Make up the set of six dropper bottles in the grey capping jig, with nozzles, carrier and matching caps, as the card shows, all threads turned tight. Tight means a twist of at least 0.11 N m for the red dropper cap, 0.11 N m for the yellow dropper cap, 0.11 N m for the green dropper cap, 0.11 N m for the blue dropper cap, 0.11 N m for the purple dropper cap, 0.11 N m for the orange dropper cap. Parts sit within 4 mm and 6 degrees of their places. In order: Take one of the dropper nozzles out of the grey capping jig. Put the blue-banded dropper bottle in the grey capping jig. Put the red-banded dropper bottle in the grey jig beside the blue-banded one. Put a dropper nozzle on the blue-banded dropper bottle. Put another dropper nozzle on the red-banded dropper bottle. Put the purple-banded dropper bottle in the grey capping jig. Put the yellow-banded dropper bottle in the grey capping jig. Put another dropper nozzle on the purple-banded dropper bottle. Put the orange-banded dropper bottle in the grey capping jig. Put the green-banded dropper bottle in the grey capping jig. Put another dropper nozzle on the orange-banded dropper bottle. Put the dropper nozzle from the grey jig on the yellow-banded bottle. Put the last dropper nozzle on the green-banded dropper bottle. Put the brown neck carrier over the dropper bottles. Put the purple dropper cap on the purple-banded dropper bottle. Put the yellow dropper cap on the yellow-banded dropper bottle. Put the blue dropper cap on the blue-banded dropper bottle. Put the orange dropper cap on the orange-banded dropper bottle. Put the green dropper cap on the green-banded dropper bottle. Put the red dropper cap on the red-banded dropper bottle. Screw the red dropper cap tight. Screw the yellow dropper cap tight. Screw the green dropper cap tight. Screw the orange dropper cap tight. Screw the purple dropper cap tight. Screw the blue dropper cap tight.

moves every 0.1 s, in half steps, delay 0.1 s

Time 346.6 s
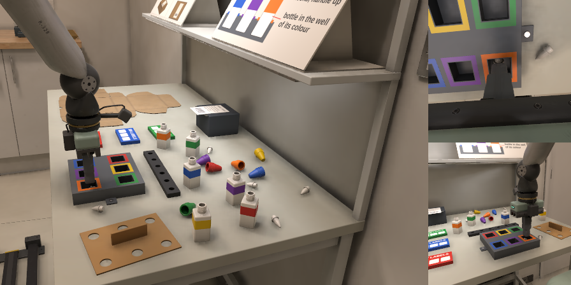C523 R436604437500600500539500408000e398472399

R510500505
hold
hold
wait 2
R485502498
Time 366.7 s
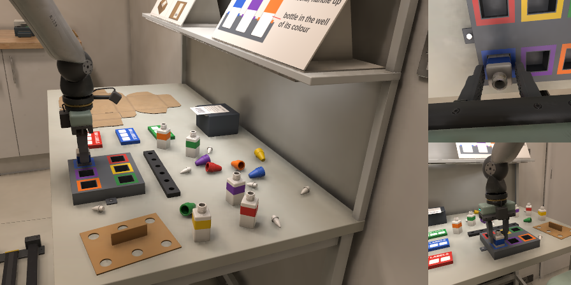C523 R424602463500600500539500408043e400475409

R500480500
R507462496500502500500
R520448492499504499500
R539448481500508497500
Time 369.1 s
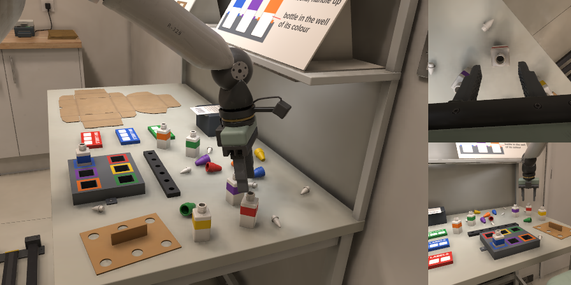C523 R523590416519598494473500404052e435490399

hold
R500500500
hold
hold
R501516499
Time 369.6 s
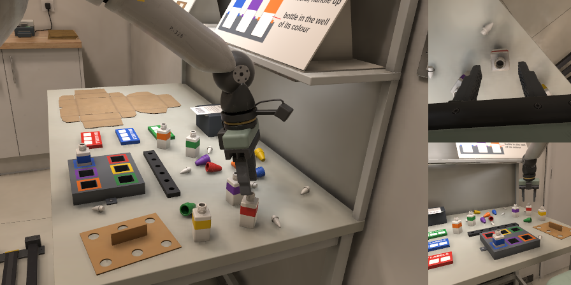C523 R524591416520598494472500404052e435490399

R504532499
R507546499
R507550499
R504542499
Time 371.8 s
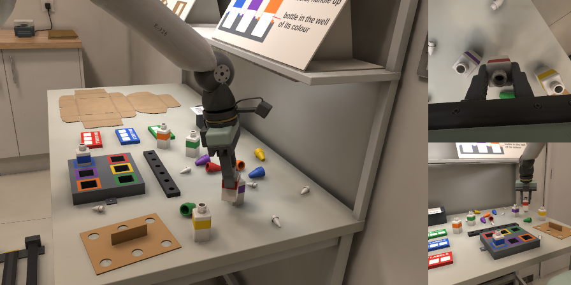C523 R513592424520598497482500402031e430487401

R405496568499476501500
R403500566500478500500
R403500566501478501500
R403498566501476501500
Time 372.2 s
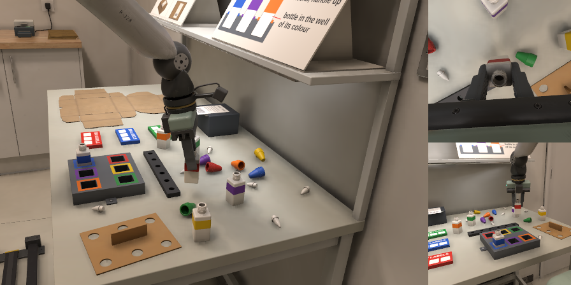C523 R491591439520598500500500400031e418480403

R405500568500476500500
R405500568500478500500
R403500566500478503500
R403500566501476501500
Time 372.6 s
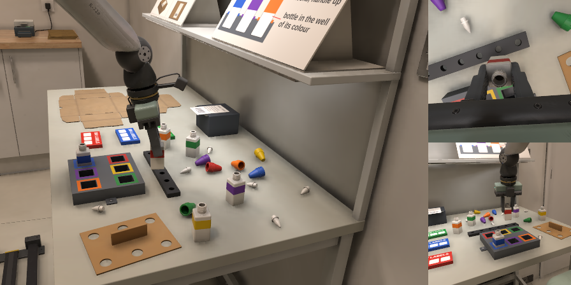C523 R470590454520598504518500402031e407476405

R406502566500476500500
R412504561500478500500
R428508552500484500500
R446510536500488500500
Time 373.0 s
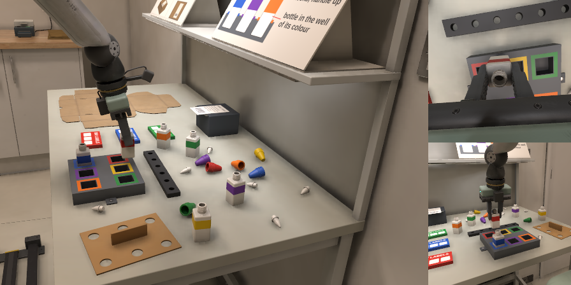C523 R449591468519598507534500406031e400474407

R469512523500492500500
R487510509
R497506503
R500502500
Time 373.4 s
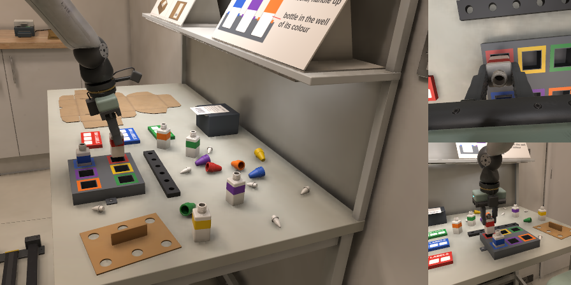C523 R443593472519598508539500408031e399475410

hold
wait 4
R500504500
R500510500
R500512500
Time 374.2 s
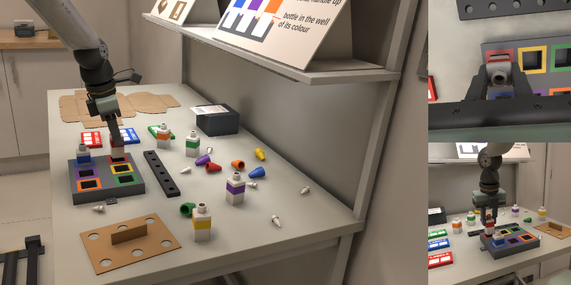C523 R443594472519598508539500408031e399475410

R500512500
R500510500
R499510501
R499510501
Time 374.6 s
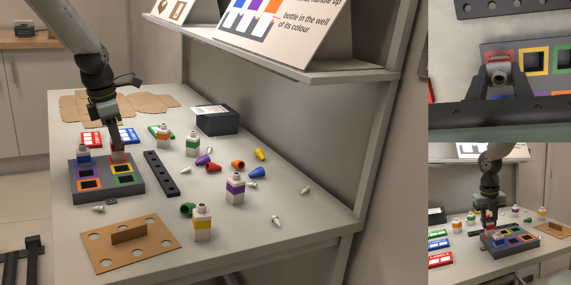C523 R443597472519598508538500408031e400475412

R500512500
R500512500
R500512500
R500510500
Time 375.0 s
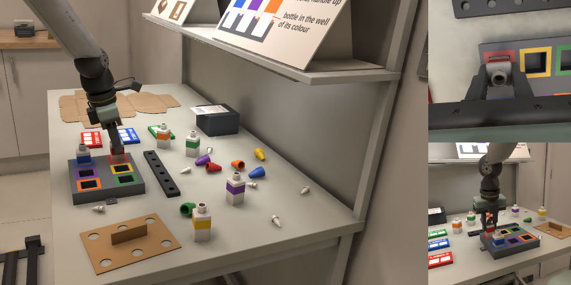C523 R443599472519598508539500408031e401476413

R500510500
R500510500e511504501
R500508500
R500504500
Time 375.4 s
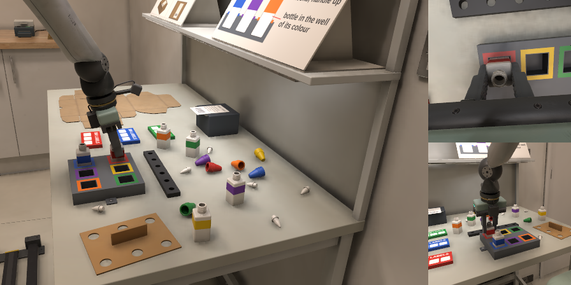C523 R443602472519598508539500408031e403477414

R500502500
hold
hold
R500500500500500500512
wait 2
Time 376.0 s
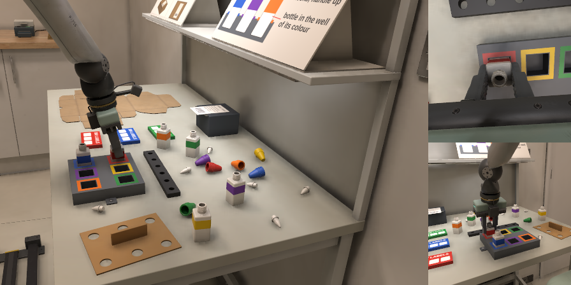C523 R443602472519598508539500408042e404477414

hold
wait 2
R500490500
R503478500
R513460499
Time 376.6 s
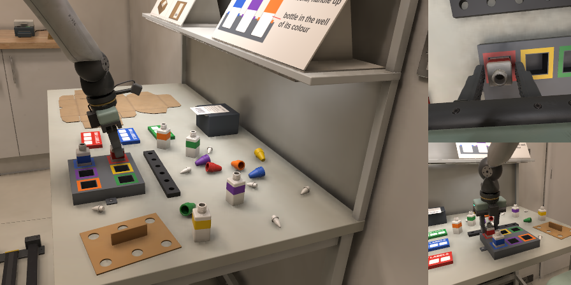C523 R443600472519598508539500408043e403477414

R528446499500498500500
R554442497
R577446495500498500489
R594470493
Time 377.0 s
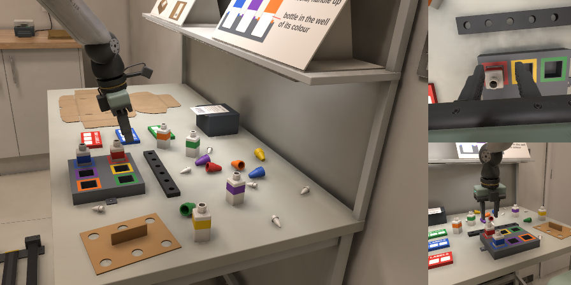C523 R450590472519598508539500408043e402475408

R602498494500498500500
R602528494
R595550492501498499500
R577558495501496499500
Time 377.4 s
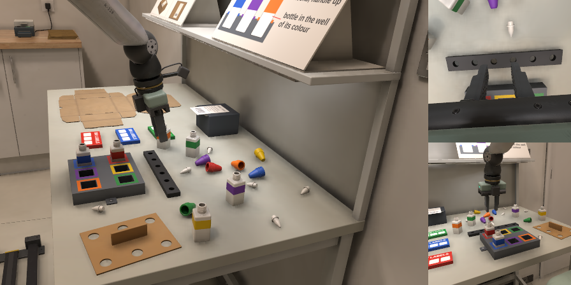C523 R475590470518598508541500409032e413479410

R557558497
R533542497
R516526499
R504512502
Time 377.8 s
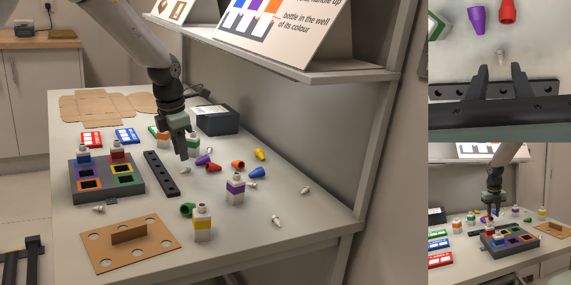C523 R486601469518598509542500409032e425487413

hold
R499500499
hold
hold
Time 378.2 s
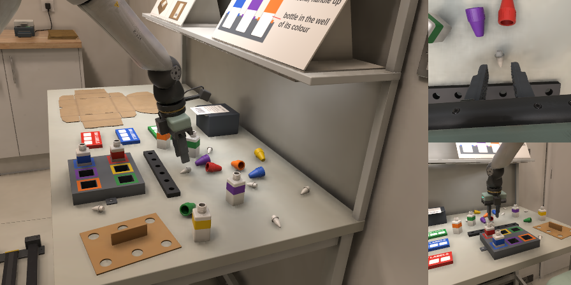C523 R486602469519598509542500409032e426487414

hold
R500512500
R501526501
R503538503
R503542500500502500497
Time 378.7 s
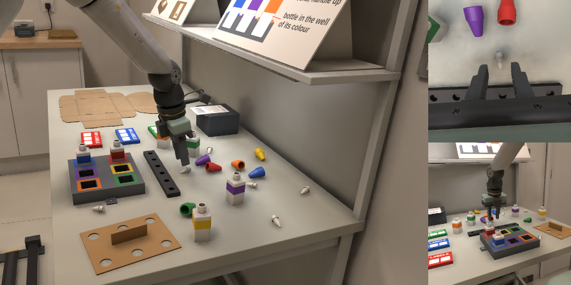C523 R486605469519598509542500409032e427489415

R503534500500502500496
R503520500
R500508500500500500497
hold
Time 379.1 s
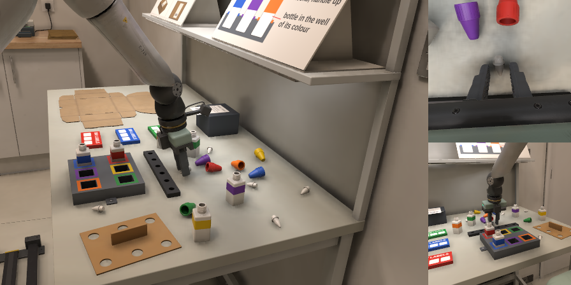C523 R487612469519598509542500409028e430492418

R500500500500500500497
R500500500
R500500500500500500497
hold
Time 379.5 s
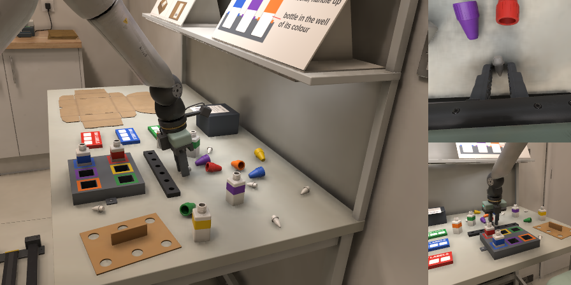C523 R487613469519598509541500409022e430492418

R500500500500500500497
hold
R500500500500500500497
hold
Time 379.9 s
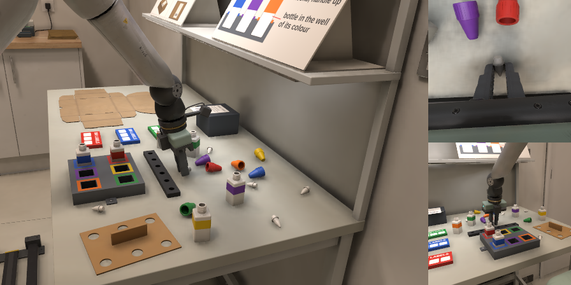C523 R487613469519598509541500409016e430492418

R500500500500500500497
hold
hold
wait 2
R499492501500500500494
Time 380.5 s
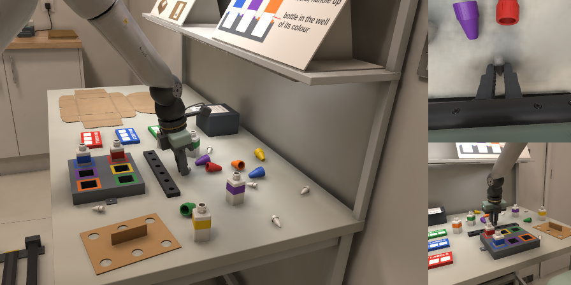C523 R487613469519598509541500409011e430492418

R497482500501500501494
R486468499510506508495
R470454497519516518500
R451440496530526533500
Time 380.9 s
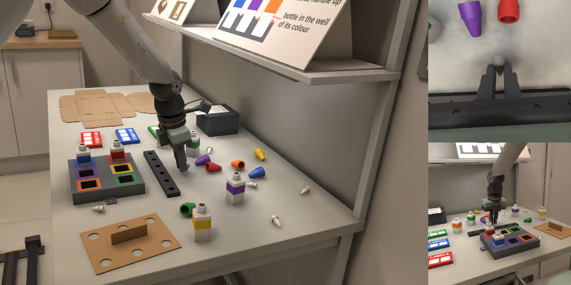C523 R486610470517598510541502409011e429490415

R435434494536534546500
R424430494540538556500
R417430495541538563500
R415438496538538568500
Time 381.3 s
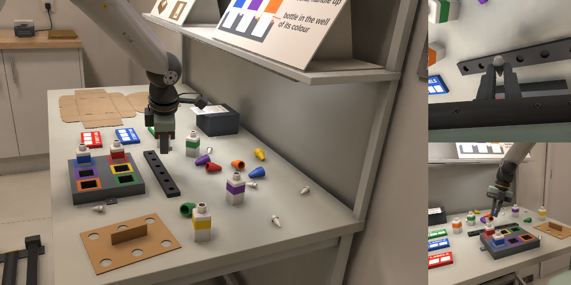C523 R471594468492593535510535407011e427484397

R415448496535536571500e511504428
R415464496530532575500
R417480492529528579500
R417490495526522582500
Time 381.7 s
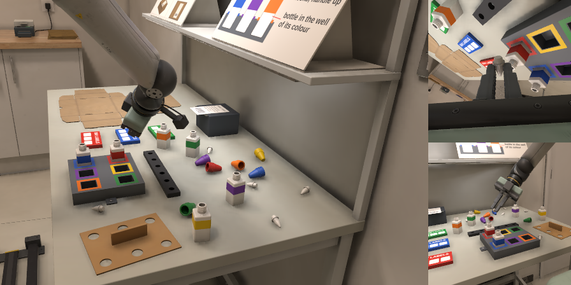C523 R455584467465572560467550420011e428484381

R418494493523516582500
R418498493519512580500
R423500492516506577500
R437506493512502564500
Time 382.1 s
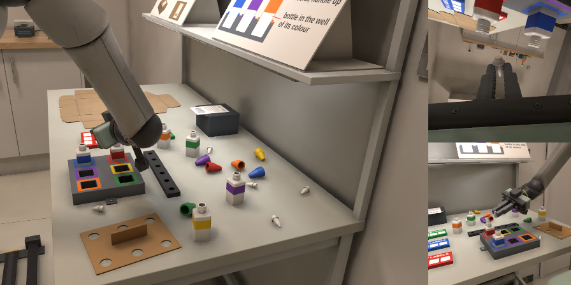C523 R434582466442525578426526437011e442496371

R455510495510500547500
R473510497506498527500
R487512498502498511500
hold
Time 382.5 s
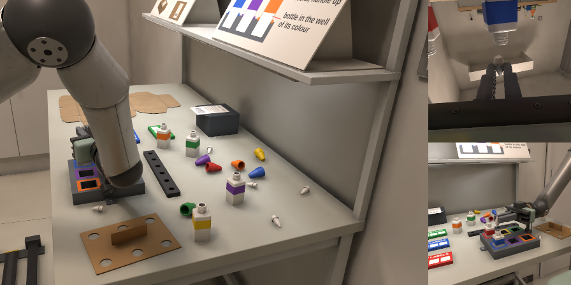C523 R424583464439496579421501439011e454511367

hold
hold
hold
hold
R500504500
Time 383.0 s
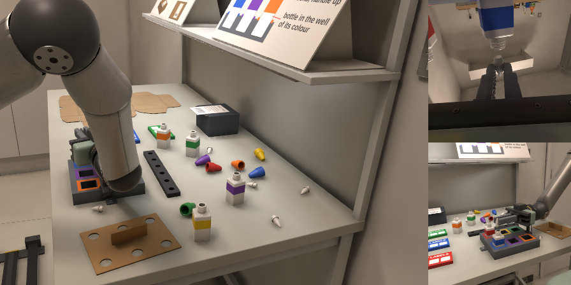C523 R423584464439495579421500439011e455513367

R500508500500500503500
R500510500
R500510500
R500512500
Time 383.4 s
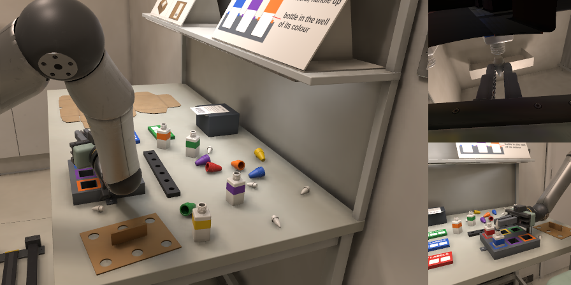C523 R423586464439494579421499439011e456514367

R500512500
R500510500e506514495
R500512500
R501514501
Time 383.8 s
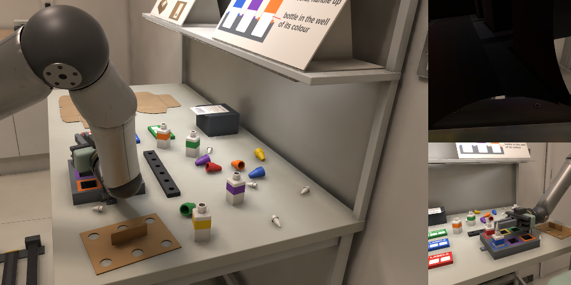C523 R423588464438493579421500438011e457517366

R501516501
R501520501
R501516501
R501500501499500499500
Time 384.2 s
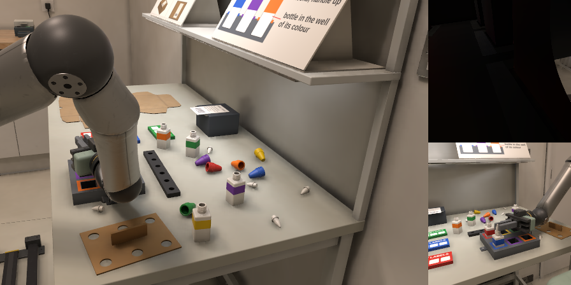C523 R423589464438492578421500438011e459520366

hold
R500500500
hold
hold
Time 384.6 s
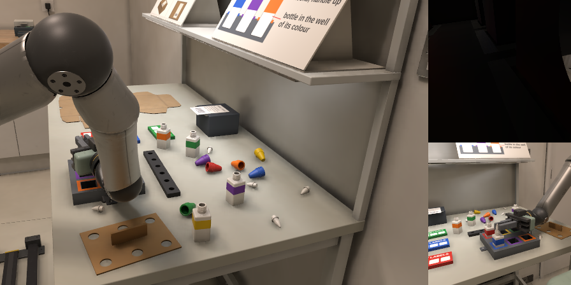C523 R423589464438493578421500438011e459519366

hold
R501500499497500500515
hold
R500502500499500499500
hold
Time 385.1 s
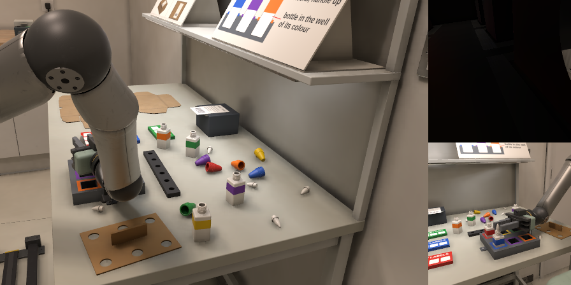C523 R423589464438494579421499438026e458518366

hold
hold
R501490499501500499500
R506482497500500494500
R520482490502502482500
